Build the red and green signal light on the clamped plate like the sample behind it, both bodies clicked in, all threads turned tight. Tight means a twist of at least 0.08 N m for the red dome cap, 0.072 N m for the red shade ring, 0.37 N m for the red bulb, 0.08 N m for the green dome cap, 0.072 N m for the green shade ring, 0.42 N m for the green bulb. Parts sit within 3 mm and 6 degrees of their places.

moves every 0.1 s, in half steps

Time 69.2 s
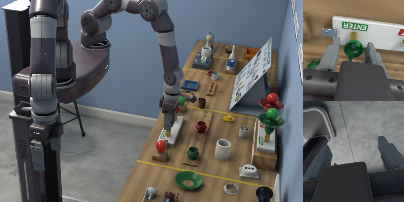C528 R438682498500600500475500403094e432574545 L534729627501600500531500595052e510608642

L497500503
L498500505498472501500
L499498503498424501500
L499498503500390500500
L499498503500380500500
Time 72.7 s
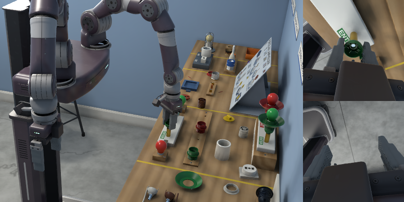C528 R438682498500600500475500403094e432574545 L534729627501600500545500411036e510608642

L498500501500624500500
L498500501498624501500
L498500501498624501500
L499500503500622500500
L499500503500622500500
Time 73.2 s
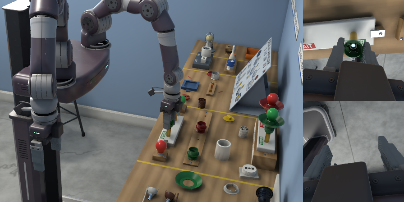C528 R438682498501600500475500403094e432574545 L534729627501600500439500421036e510608642

L498500501500624500500
L498500501500624500500
L498500501500622500500
L498500501500622500500
L498500501500624500500
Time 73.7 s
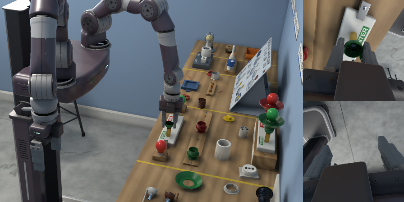C528 R438682498500600500475500403094e432574545 L534729627501600500402501520036e510608642

L498500501500624500500
L498500501498624501500
L498500501498624501500
L498500501500622500500
L498500501500622500500
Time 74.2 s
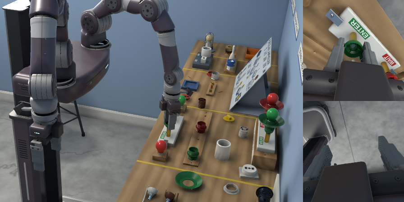C528 R438682498500600500475500403094e432574545 L534729627500600500475500597036e510608642

L498500501500624500500
L498500501500598500500
L498500501498550501500
hold
hold
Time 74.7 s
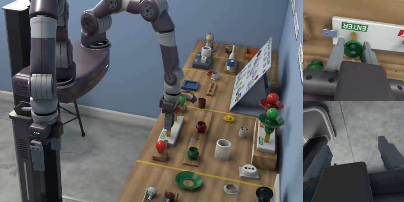C528 R438682498500600500475500403094e432574545 L534729627500600500531500595036e510608642

hold
L498500501500498500516
hold
hold
hold
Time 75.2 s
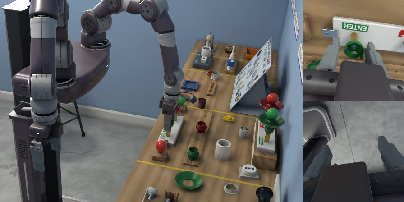C528 R438682498501600500475500403094e432574545 L534730627500600500530500595052e510609642

L500498504499474498500
L499498503499426498500
L499498503500390500500
L499498503500378500500
L499498503500376500500
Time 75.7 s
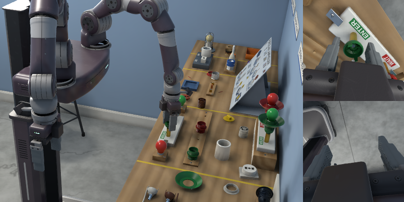C528 R438682498501600500475500403094e432574545 L534729627501600500453501588052e510608642

L499498503500376500500
L499500503500378500500
L499500503500378500500
L498498501500378500500
L498498501500378500500
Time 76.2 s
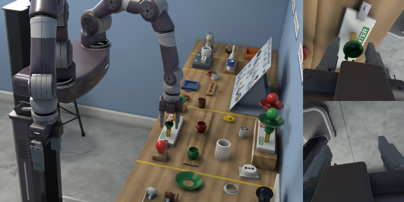C528 R438682498500600500475500403094e432574545 L534729627501600500400501496052e510608642

L499498503500378500500
L499498503500376500500
L499498503500376500500
L499500503500376500500
L499500503500378500500
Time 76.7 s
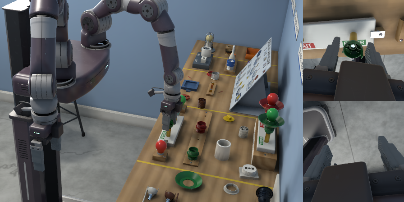C528 R438682498501600500475500403094e432574545 L534729627501600500450500413052e510608642

L499498503500378500500
L498498501500378500500
L498498501500376500500
L499500503500376500500
L499498503499378498500
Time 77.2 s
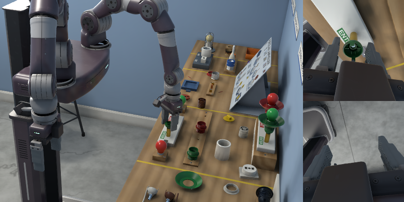C528 R438682498501600500475500403094e432574545 L534730627500600500565500424052e510609642

L499498503499378498500
L499498503500378500500
L499498503500404500482
L498498501500450500500
hold
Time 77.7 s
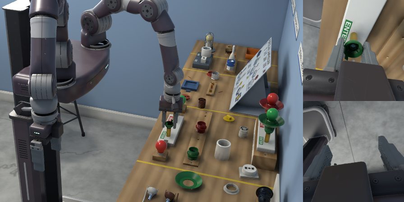C528 R438682498500600500475500403094e432574545 L534729627500600500600500492036e510608642

hold
L498500501499528498500
L498500501499576498500
L498500501500612500500
L498500501501624502500
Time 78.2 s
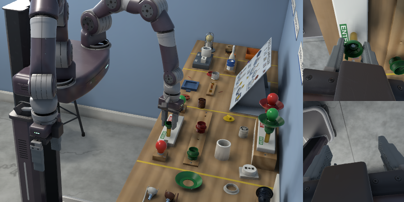C528 R438682498501600500475500403094e432574545 L534729627501600500586499449036e510608642

L498500501498624501500
L499498503498626501500
L499498503500626500500
L499498503500624500500
L499498503500622500500
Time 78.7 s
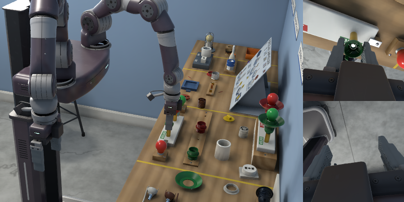C528 R438682498500600500475500403094e432574545 L534730627500600500480500402036e510609642

L498498501500622500500
L498498501500624500500
L498498501500624500500
L498498501500624500500
L498498501500622500500
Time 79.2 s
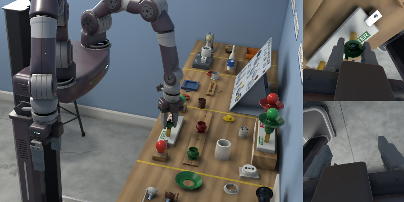C528 R438682498500600500475500403094e432574545 L534730627501600500403501476036e510609642

L498498501500622500500
L498500501500624500500
L498500501500624500500
L498500501498624501500
L498500501498624501500
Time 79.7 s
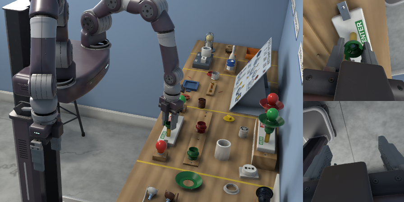C528 R438682498501600500475500403094e432574545 L534730627500600499436501577036e510609642

L498500501500622500500
L498500501500622500500
L498500501500624500500
L498498501500598500500
L498498501498548501500
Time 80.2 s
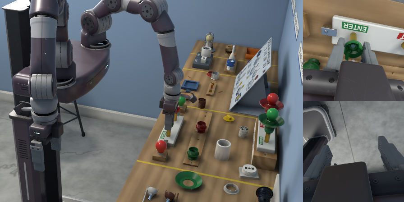C528 R438682498500600500475500403094e432574545 L534730627500600500525500597036e510609642

hold
L498498501499500498500
L498498501499500498500
hold
hold
hold
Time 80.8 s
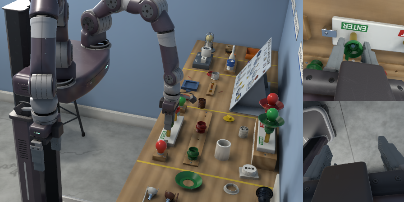C528 R438682498500600500475500403094e432574545 L534730627501600500531500595036e510609642

L498498501500498500516
hold
hold
hold
L500500504500476500500
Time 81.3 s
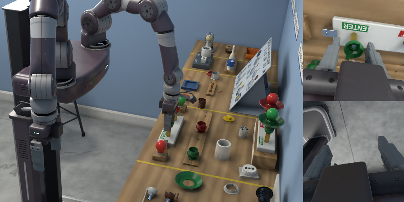C528 R438682498501600500475500403094e432574545 L534730627501600500528500596052e510609642

L499500503500430500500
Re500502500 L499498503500396500500e507498497
L499498503500384500500
L497500503500382500500
L499500503500382500500
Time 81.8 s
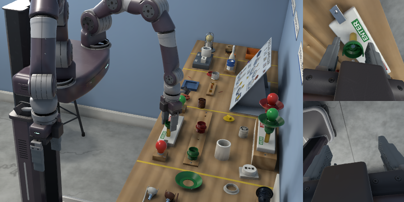C528 R438682498500600500475500403094e432574545 L534730627500600500438500579052e511608642

L499498503500382500500
L499498503500382500500
L498498501500384500500
L498498501500384500500
L499498503500382500500
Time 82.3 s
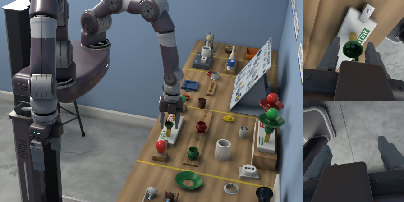C528 R438682498501600500475500403094e432574545 L534730627500600499401500484052e511608642

L499498503500382500500
L499498503500382500500
L499498503500384500500
L499500503500384500500
L499500503500384500500
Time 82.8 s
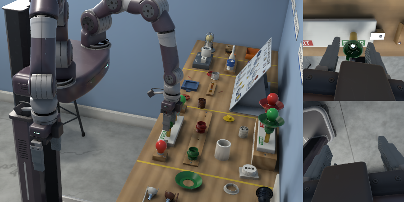C528 R438682498501600500475500403094e432574545 L534730627500600500467500406052e511608642

L498498501500382500500
L498498501500382500500
L499498503500382500500
L499498503500384500500
L499498503500384500500
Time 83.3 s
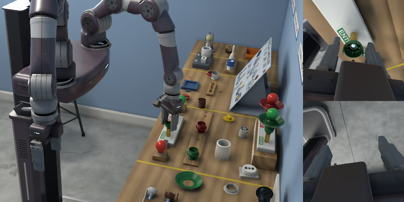C528 R438682498501600500475500403094e432574545 L534730627500600500566500425052e511608642

L499498503500382500500
L499500503500382500500
L498500501499384498500
L499498503499384498500
L499498503500382500500
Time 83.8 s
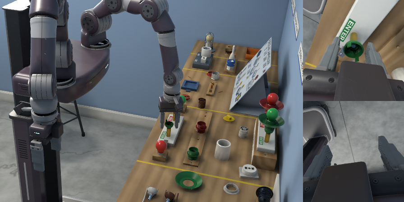C528 R438682498500600500475500403094e432574545 L534730627501600499599499512052e511608642

L499498503500408500500
L499498503500454500500
hold
hold
L500500500500500500482
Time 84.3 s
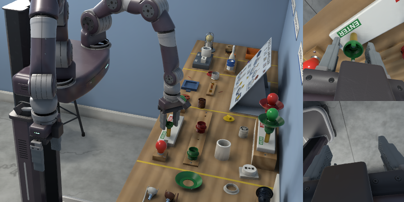C528 R438682498501600500475500403094e432574545 L534730627500600500586500551051e511608642

hold
L499498503
hold
L499498503500508500497
L499498503500546500500
L499498503500588500500
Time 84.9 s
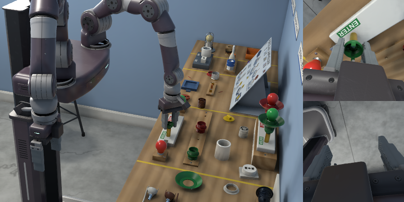C528 R438682498501600500475500403094e432574545 L534730627500600500592500540036e511609642

L499498503500610500500
L499498503498616501500
L499498503498616501500
L499498503500614500500
L499498503500614500500
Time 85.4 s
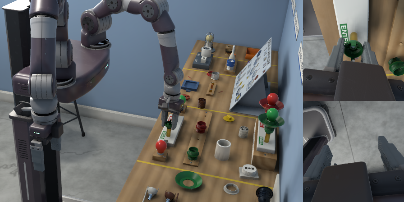C528 R438682498500600500475500403094e432574545 L534730627500600500587500451036e511609642

L499498503500614500500
L499498503500614500500
L499498503500616500500
L498498501498616501500
L498498501498614501500
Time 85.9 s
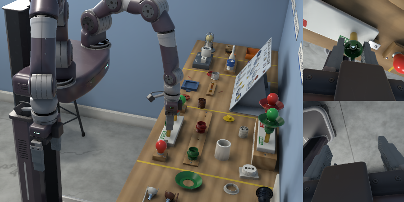C528 R438682498500600500475500403094e432574545 L534730627501600500501500400036e511609642

L499500503500614500500
L499500503500614500500
L498500501500614500500
L498500501500614500500
L498500501500614500500
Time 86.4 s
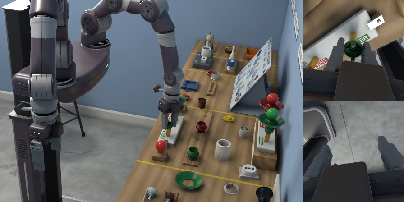C528 R438682498500600500475500403094e432574545 L534730627500600500409500457036e510609642

L498500501500614500500
L498500501500614500500
L498500501498616501500
L498500501498616501500
L498500501500614500500
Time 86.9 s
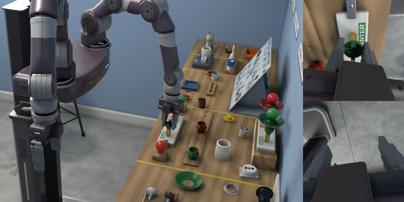C528 R438682498500600500475500403094e432574545 L534730627500600500418500557036e511609642

L498500501499614498500
L498500501497612499500
L499500503498600501500
L501498502500586500500
L501498502500578500500
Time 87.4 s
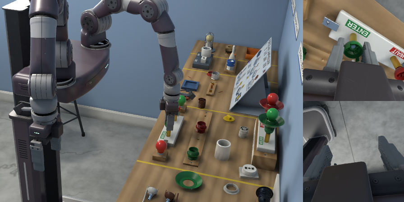C528 R438682498501600500475500403094e432574545 L534730627500600500497500600037e510609642

L500498500500572500500
L498498501499546498500
hold
hold
L498498501500500500520
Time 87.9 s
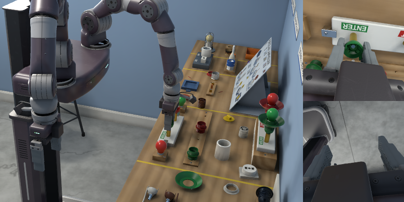C528 R438682498500600500475500403094e432574545 L534730627501600500530500595036e510609642

hold
hold
hold
hold
hold
hold
